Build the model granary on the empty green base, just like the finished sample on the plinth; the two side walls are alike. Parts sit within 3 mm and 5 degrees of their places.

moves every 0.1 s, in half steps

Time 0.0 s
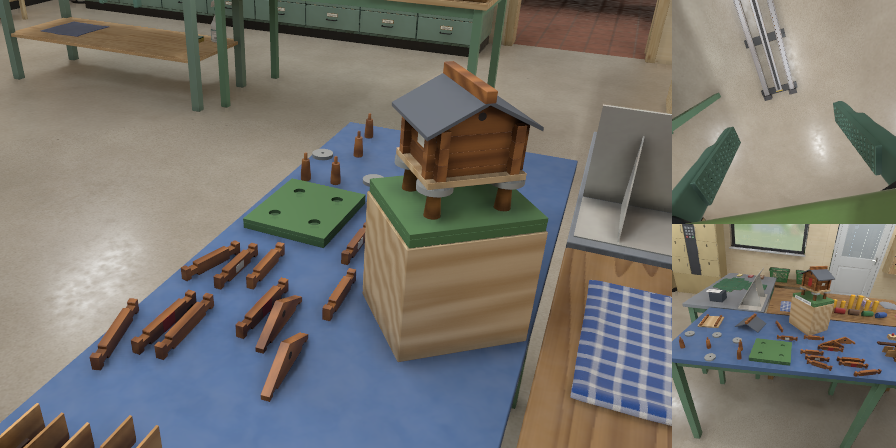C529 R356597718500600500408500540104e328472624

hold
B501500497
B505500490
B511500480
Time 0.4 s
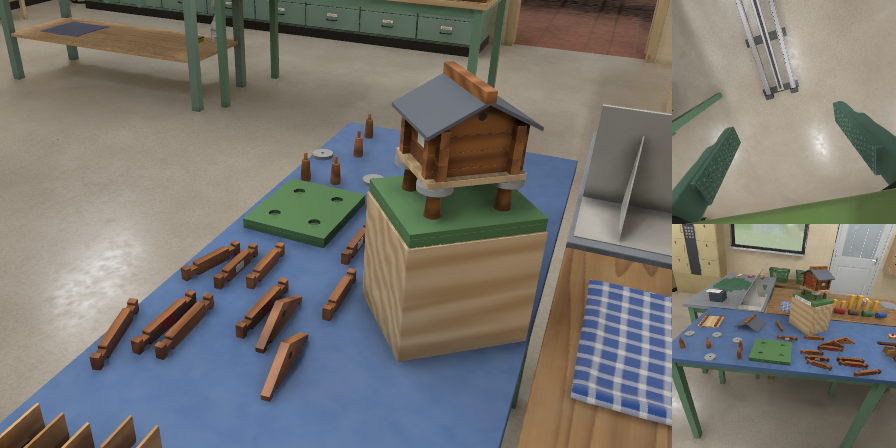C529 R361597717500600500409500542104e330472625

B517500470
B522501460
B527502451
B531503444
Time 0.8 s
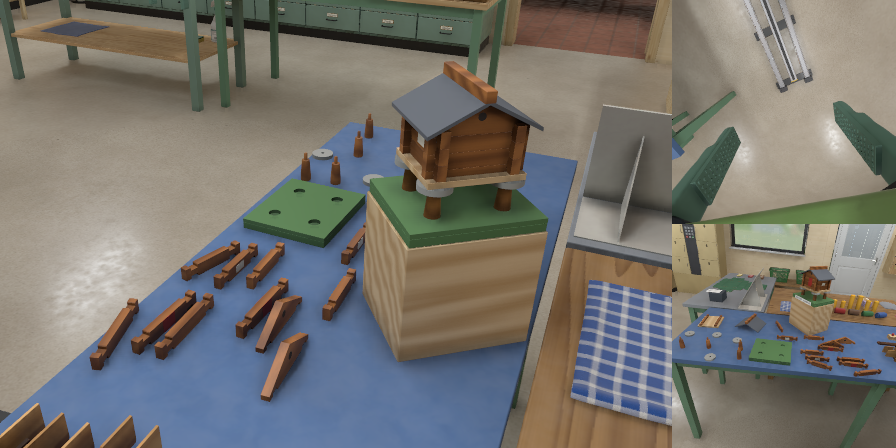C529 R395597715500600500415500553104e350472627

B535505437
B539507431
B542510426
B543513423
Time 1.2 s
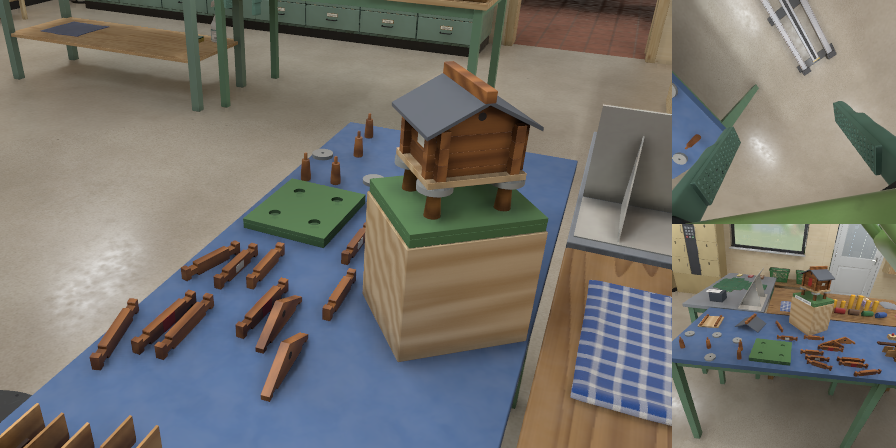C529 R447598703500600500428500570104e383472627

B544515421
B543518420
B541521420
B539522422
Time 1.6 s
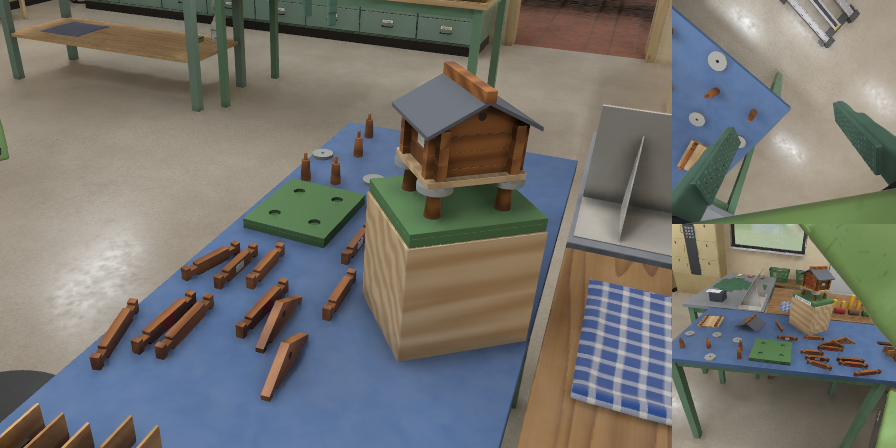C529 R497597680500600500447500585104e417472620

B536523425
B532524429
B528524435
B524522442
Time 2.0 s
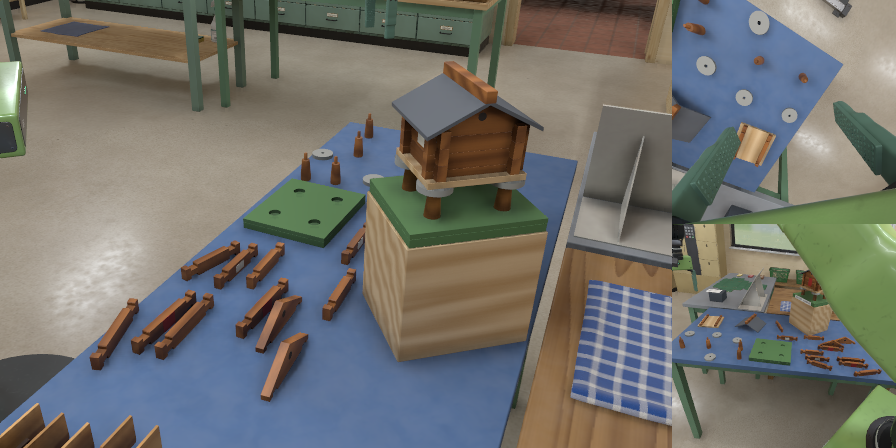C529 R531598652500600500466500594104e442472609

B520520450
B515517458
B511513467
B507510476
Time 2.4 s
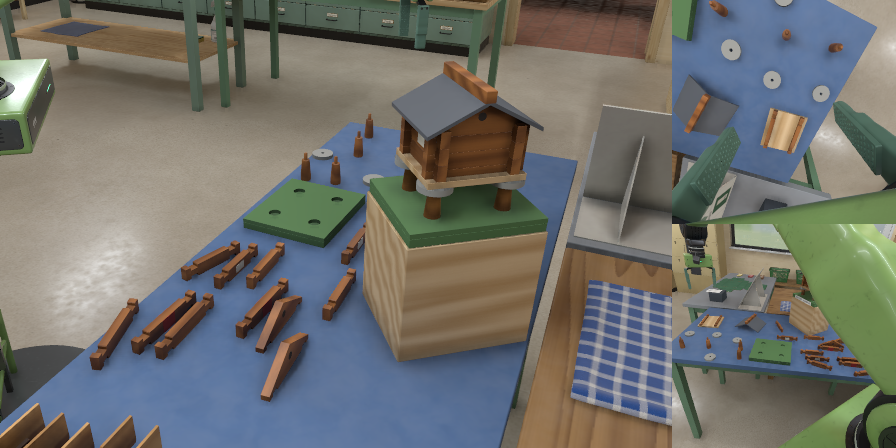C529 R546598633500600500477500597104e454472601

B504506486
hold
hold
hold
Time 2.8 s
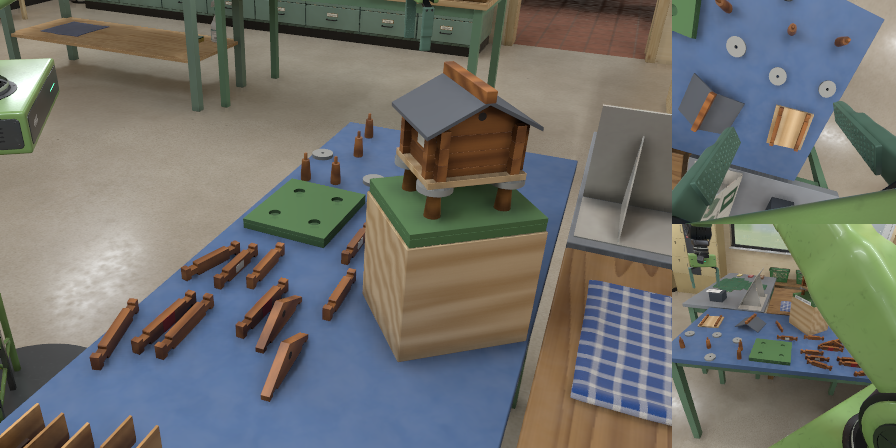C529 R548597631500600500479500598104e456472599

hold
hold
R482514497
R461530493500500500492
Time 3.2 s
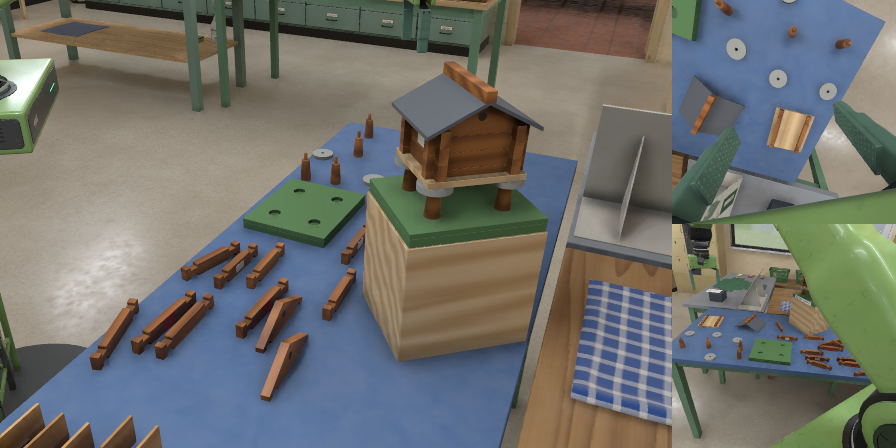C529 R545600630500600500479500598104e455471599

R443546488
R431558485500500500475
R423564481
R420566478500500500475
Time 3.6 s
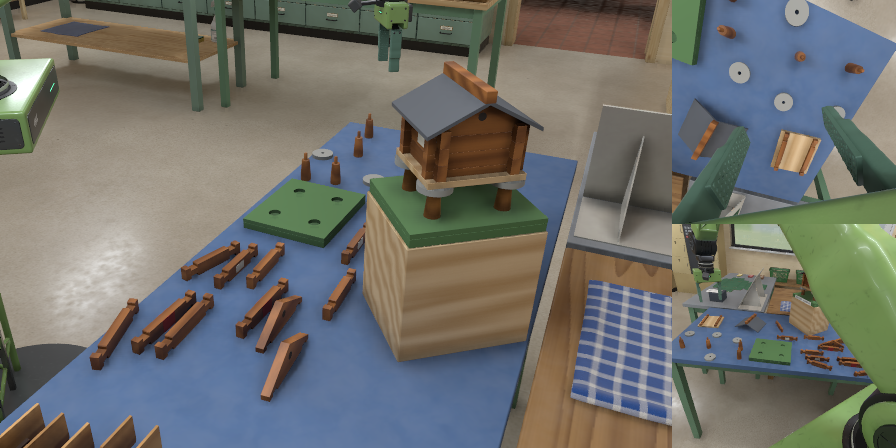C529 R530613626500600500479500598077e453468599

R426568469
R431570461500500502474
R439570452
R444568444500500500482
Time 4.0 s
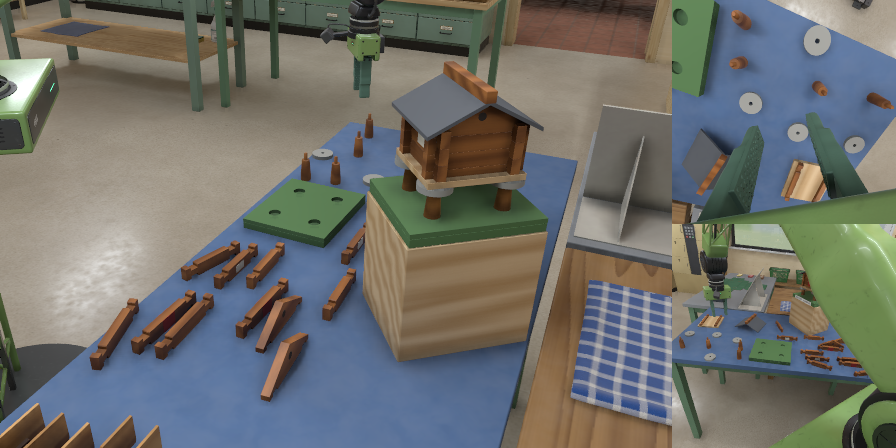C529 R516628617500600500479500598043e454469597

R449568435
R455568431
R459568433
R464568438
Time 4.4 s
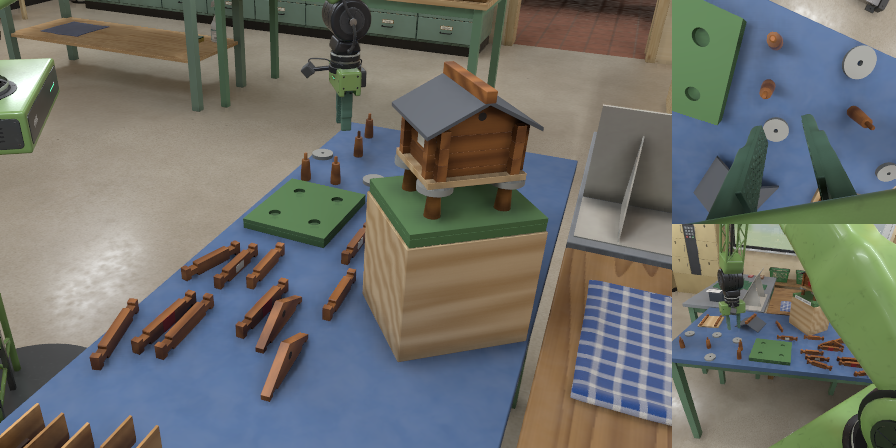C529 R506643602500600500479500598037e459473591

R475562456
R486550475
R493528490
hold
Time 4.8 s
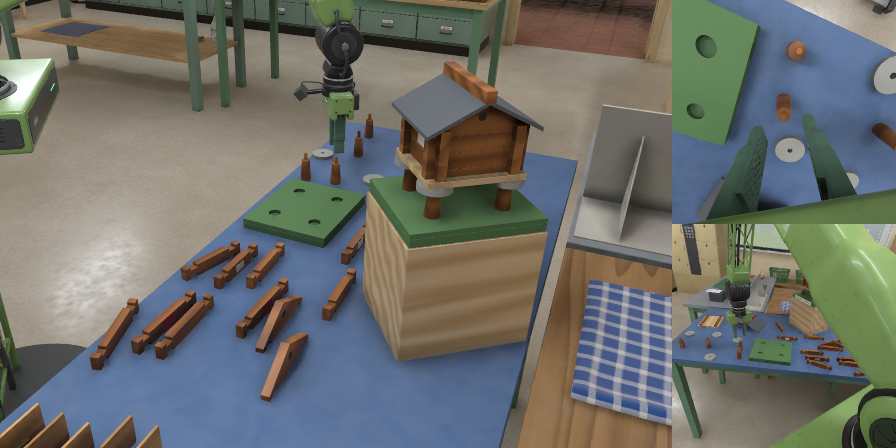C529 R504652597500600500479500598037e465480588

R500500500
R500500500
R500506500
R498526500
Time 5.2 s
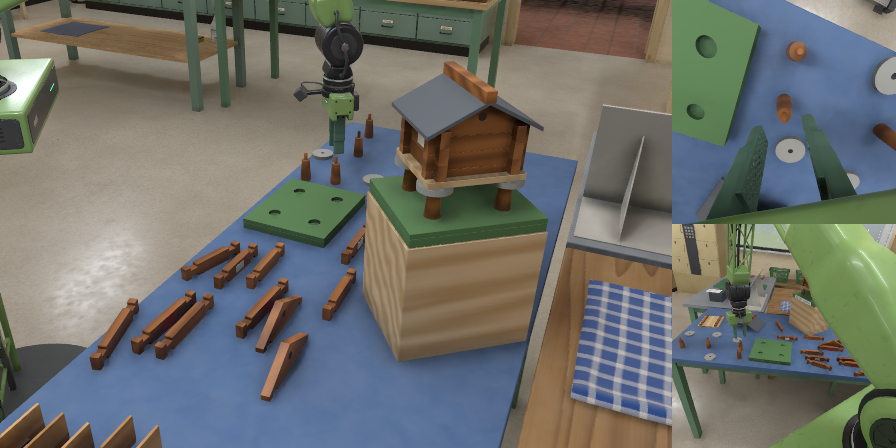C529 R504653597500600500479500598037e465480588

R500550500
R500564500
R500560500
R500550500
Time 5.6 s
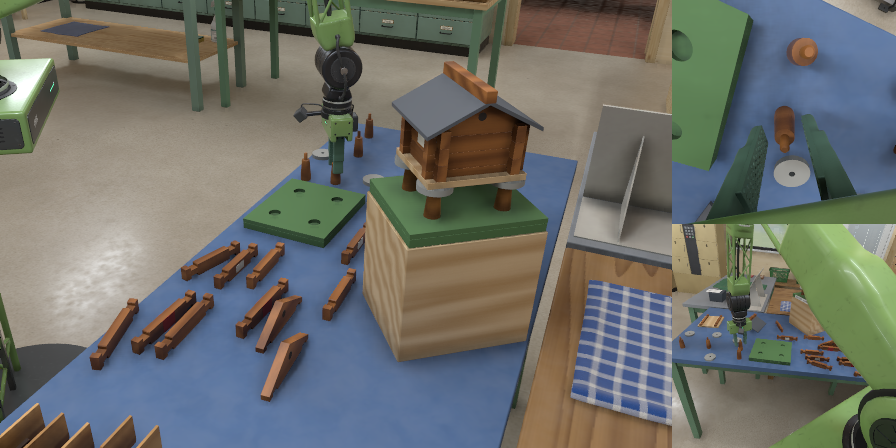C529 R503665597500600500479500598037e472490590

R500538500
R500524500
R500514500
hold
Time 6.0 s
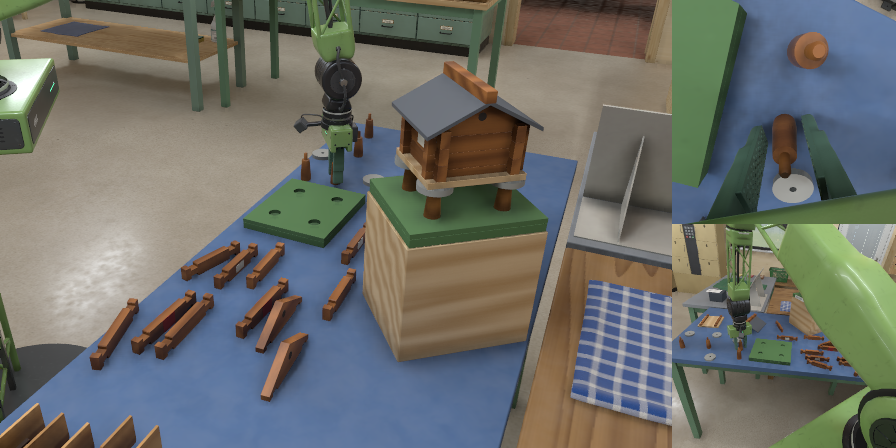C529 R503670597500600500479500598037e475495590

hold
R500500500500500500477
hold
hold
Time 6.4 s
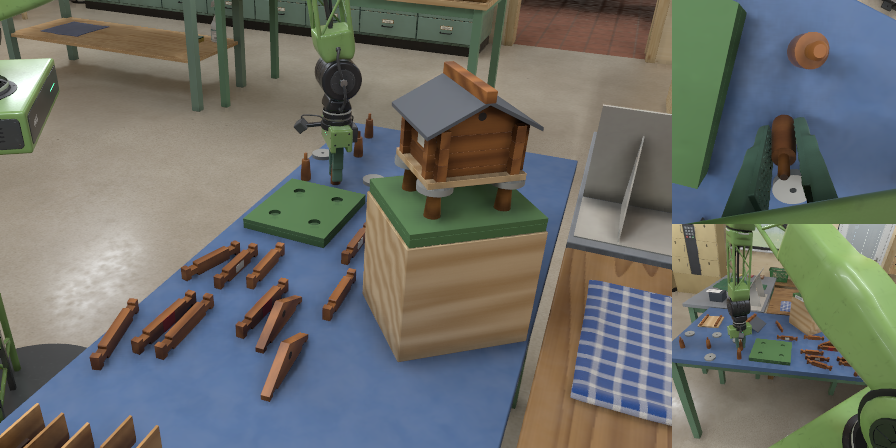C529 R503670597500600500479500598022e475495590

hold
hold
hold
R500480500
R498460498500500500490
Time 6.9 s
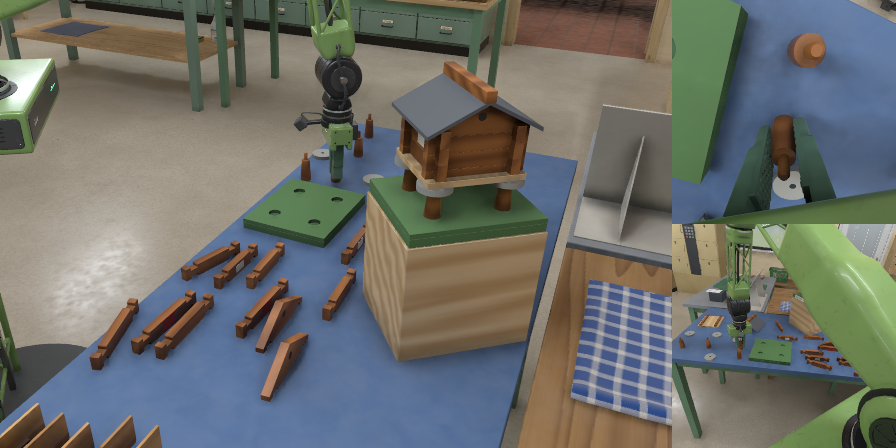C529 R503668597500600500479500598021e474494590

R487450487
R476452472
R459460453
R446468440
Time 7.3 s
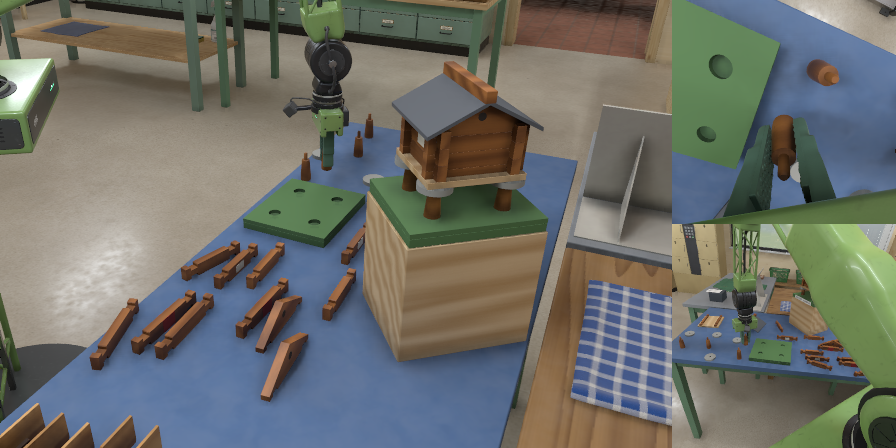C529 R497658589501600500479500598021e469484585

R439480434
R441486434
R450492447
R465494462
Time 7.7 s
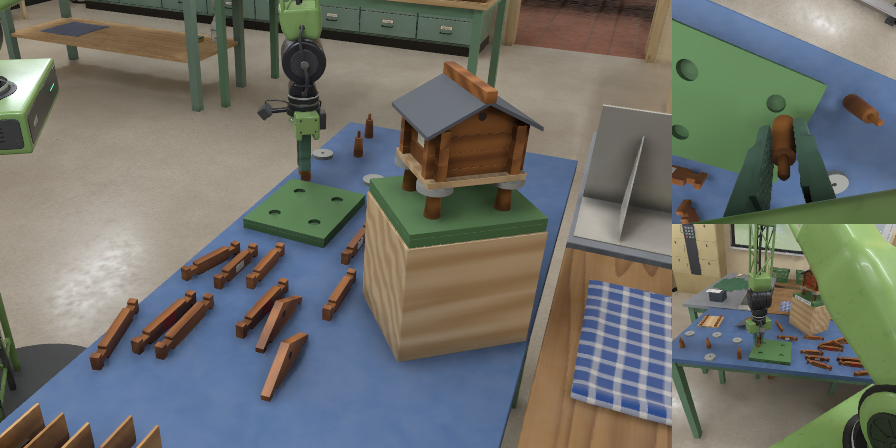C529 R485655577501600500479500598021e467478575

R483496481
R493498492
hold
hold
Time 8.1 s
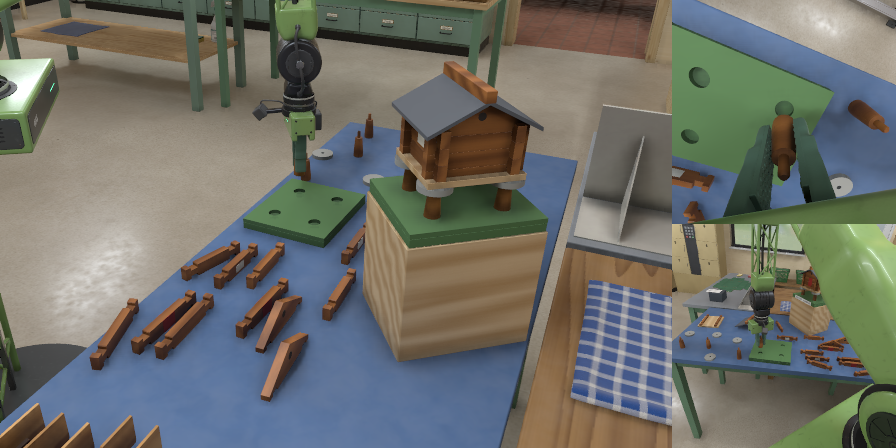C529 R484655575500600500479500598021e466477573

R500524500
R500546502
R500548502
R498536500
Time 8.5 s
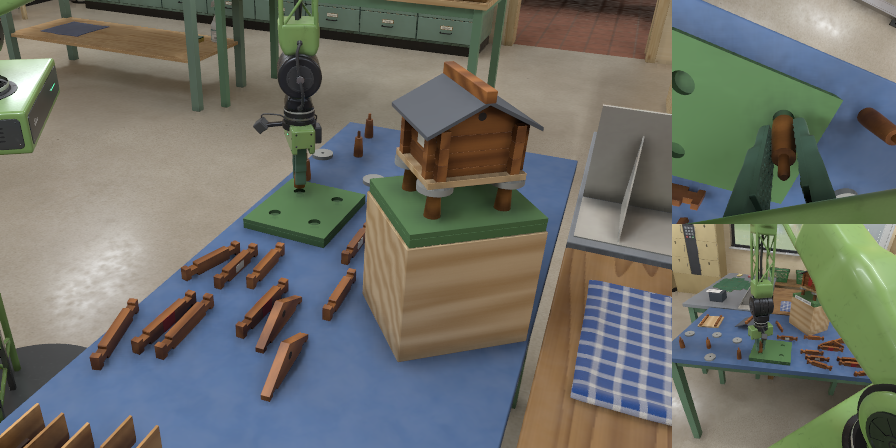C529 R484663575500600500479500598021e471484574

R500524500500500500500
R500518500
R498512500
R500510500
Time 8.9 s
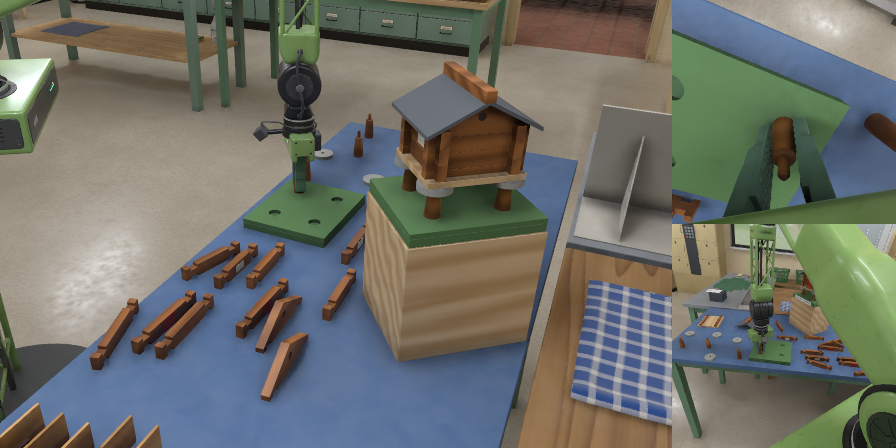C529 R484667575500600500479500598021e474488574

hold
R500502500
hold
hold
R500502500500500500512
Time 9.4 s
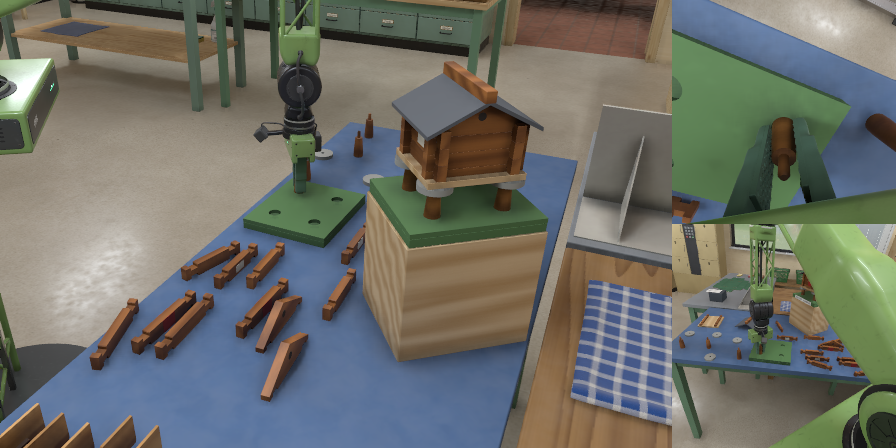C529 R484667575500600500479500598021e474489574

hold
hold
hold
R498486500
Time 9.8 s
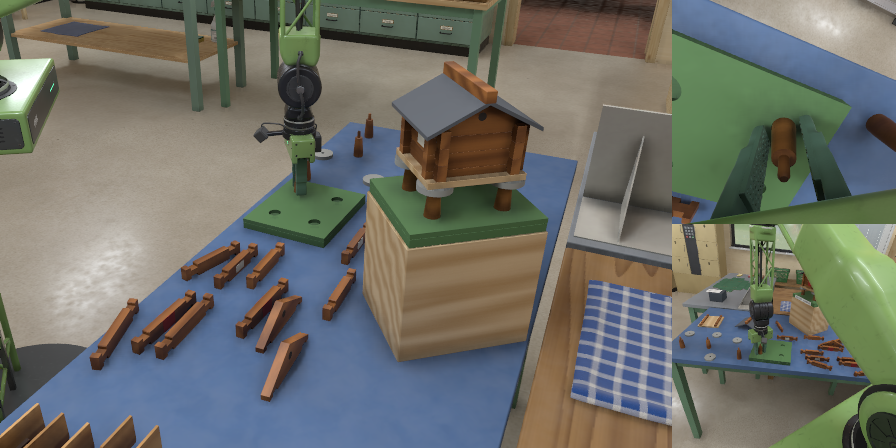C529 R484667575500600500479500598033e474489574

R500464500
R500440502
R500426506
R502432522
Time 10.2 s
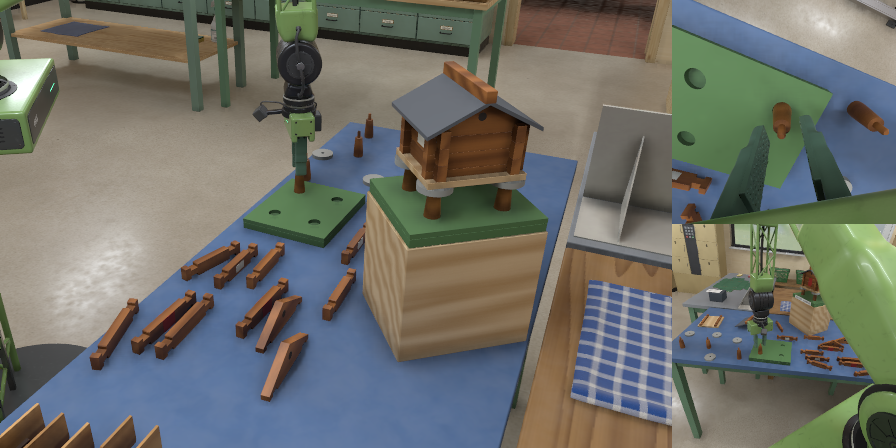C529 R484654576500600500479500598033e467478574

R505452546
R509478574500500502504
R511500593
R511512593500500500500
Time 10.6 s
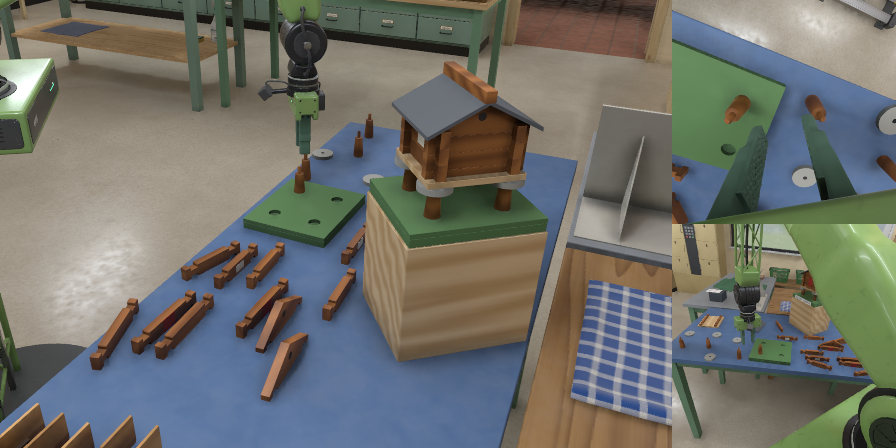C529 R485650593499600500479500598037e461474585

R509514576
R505508548
R501502520
R500502504
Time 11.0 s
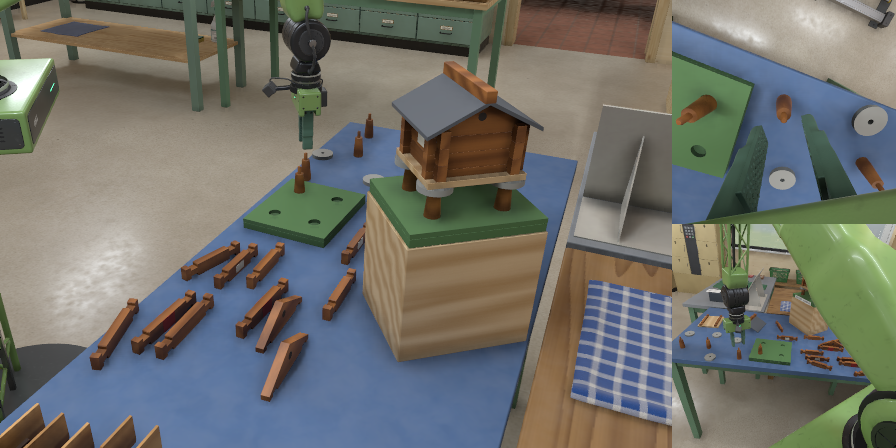C529 R486652602500600500479500598037e461476594

hold
hold
R500526500
R500552500
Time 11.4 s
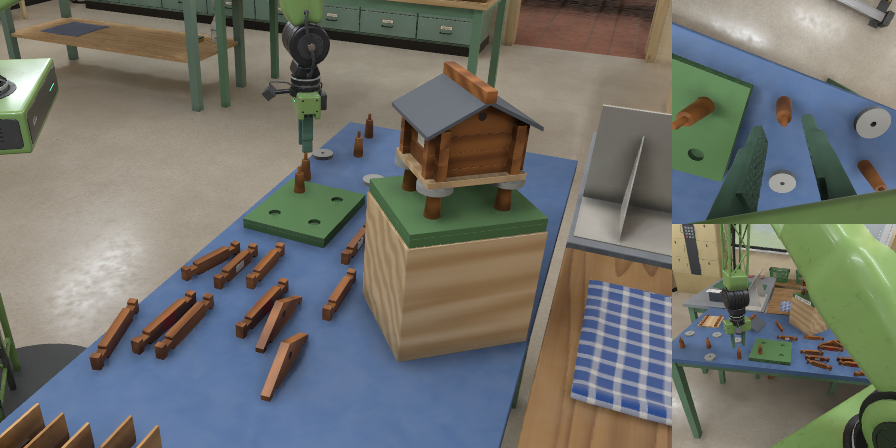C529 R486655602500600500479500598037e462478594

R502566500
R500560500
R498550500
R500540500
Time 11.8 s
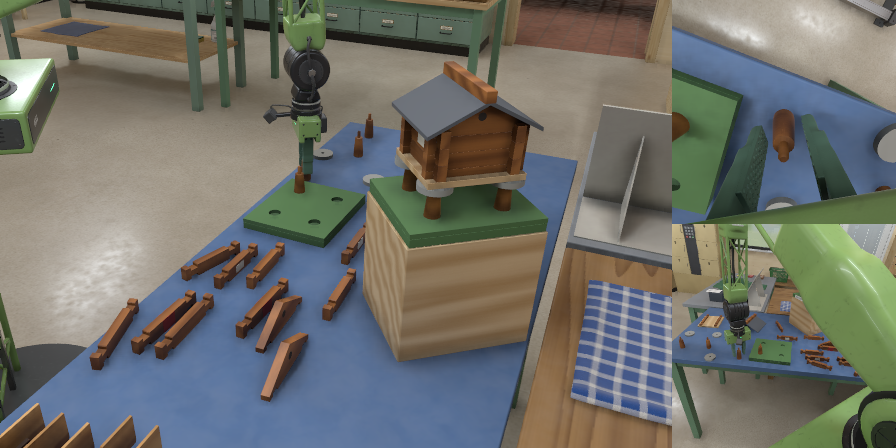C529 R486668602500600500479500598037e469489597

R500524500
R500514500
hold
hold
R500500500500500500477
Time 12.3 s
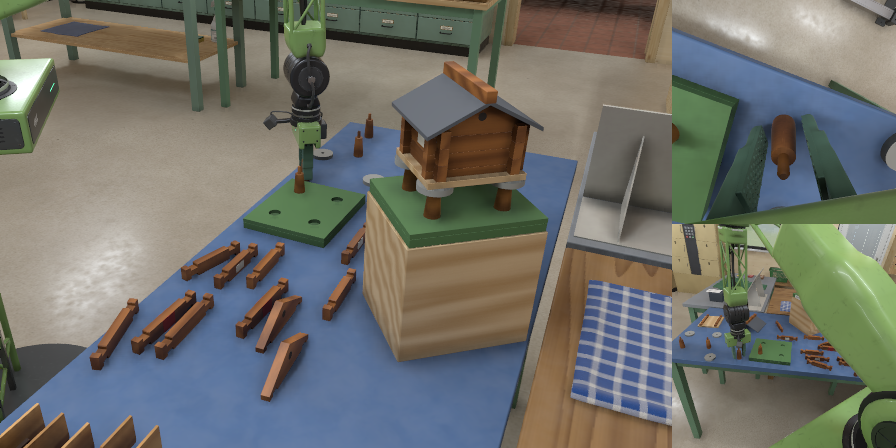C529 R486670602500600500479500598037e471493597

hold
hold
hold
hold
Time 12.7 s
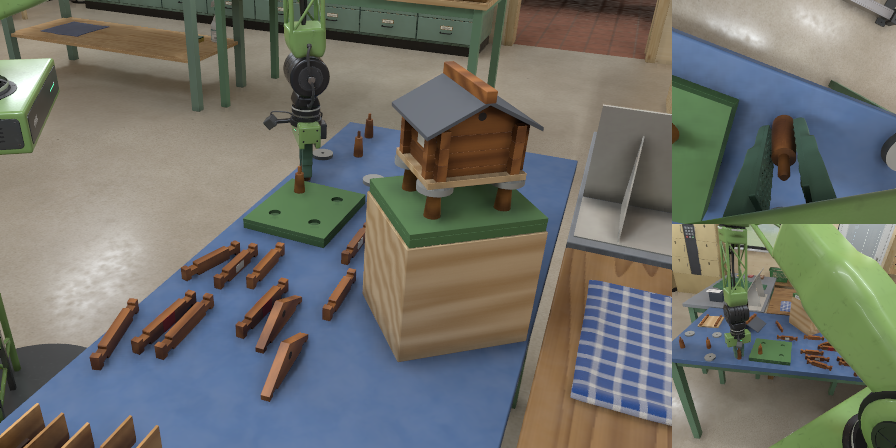C529 R486670602500600500479500598021e471493597

hold
hold
R500500500500500500490
hold
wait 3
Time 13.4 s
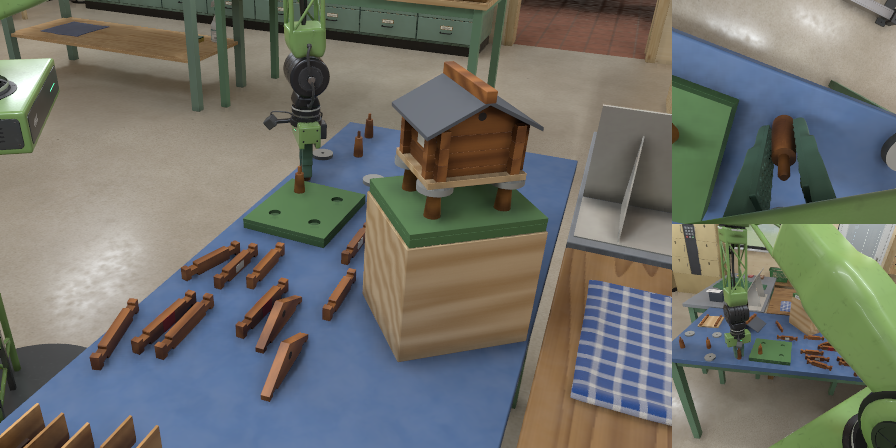C529 R486671602500600500479500598021e471493597

R500478498
R504458494
R510444477
R521448456
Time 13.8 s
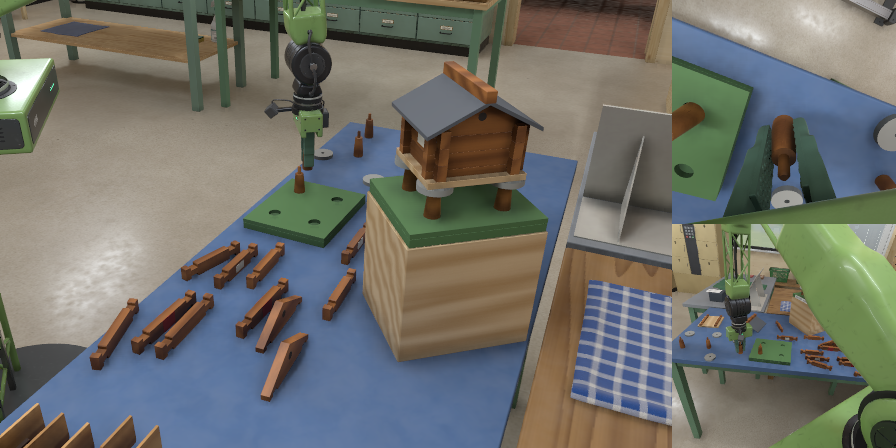C529 R488661598500600500479500598021e468486594

R532454436
R539462421
R544470413
R544478411
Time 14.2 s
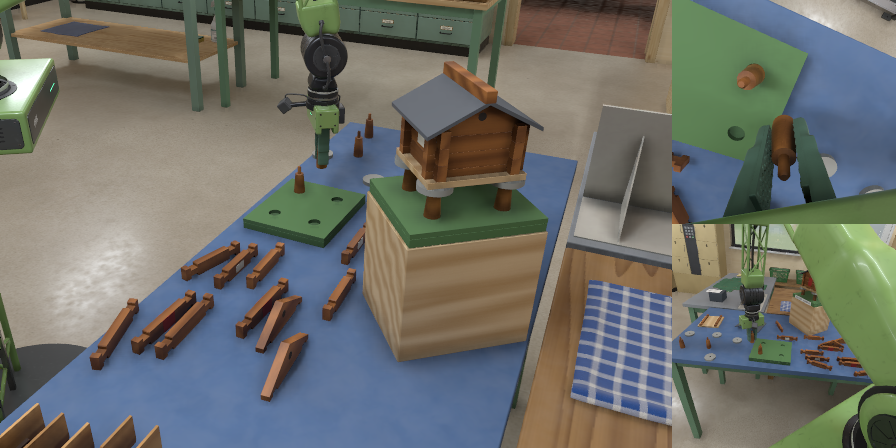C529 R497654581499600500479500598021e467479578

R540486415
R539494423
R528508444
R516520467
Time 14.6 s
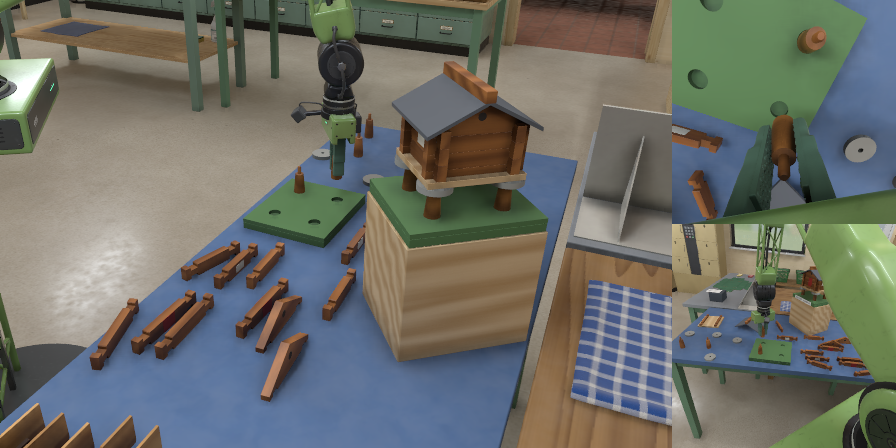C529 R504654567499600500479500598021e469480565

R505516488
hold
R500500500
hold
